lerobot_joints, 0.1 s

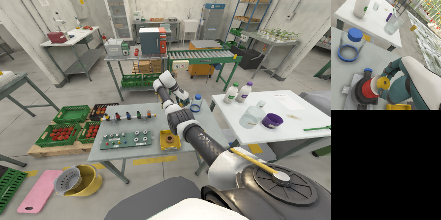R joints 57 3 37 -32 -113 116, 560 -358 151, 1 -1 -100, -59 -81 0, 24, tips 16 27 124, 24 66 125, 6 66 125, -10 43 56, -22 42 51. Torso joints 462. Base. Head -22 46. Camera 69 -35 685, 64 -26 -72, -38 -93 0
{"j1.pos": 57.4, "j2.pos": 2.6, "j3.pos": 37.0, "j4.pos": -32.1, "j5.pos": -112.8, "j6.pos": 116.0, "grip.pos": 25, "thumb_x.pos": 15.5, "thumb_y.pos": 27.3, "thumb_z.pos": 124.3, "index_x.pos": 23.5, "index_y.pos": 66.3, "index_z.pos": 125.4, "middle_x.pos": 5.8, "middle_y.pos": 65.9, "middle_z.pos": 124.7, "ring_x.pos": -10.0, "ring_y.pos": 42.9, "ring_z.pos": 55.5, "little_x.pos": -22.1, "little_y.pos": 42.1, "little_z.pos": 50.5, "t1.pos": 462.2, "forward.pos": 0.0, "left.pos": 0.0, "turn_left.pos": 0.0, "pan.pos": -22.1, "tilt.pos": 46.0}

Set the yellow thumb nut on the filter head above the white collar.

{"j1.pos": 54.8, "j2.pos": 2.6, "j3.pos": 41.8, "j4.pos": -33.6, "j5.pos": -112.3, "j6.pos": 110.1, "grip.pos": 11, "thumb_x.pos": 15.5, "thumb_y.pos": 26.3, "thumb_z.pos": 124.3, "index_x.pos": 23.5, "index_y.pos": 67.3, "index_z.pos": 125.4, "middle_x.pos": 5.8, "middle_y.pos": 66.9, "middle_z.pos": 124.7, "ring_x.pos": -10.2, "ring_y.pos": 43.2, "ring_z.pos": 55.4, "little_x.pos": -21.4, "little_y.pos": 41.2, "little_z.pos": 50.9, "t1.pos": 462.2, "forward.pos": 0.0, "left.pos": 0.2, "turn_left.pos": 0.0, "pan.pos": -22.0, "tilt.pos": 46.0}
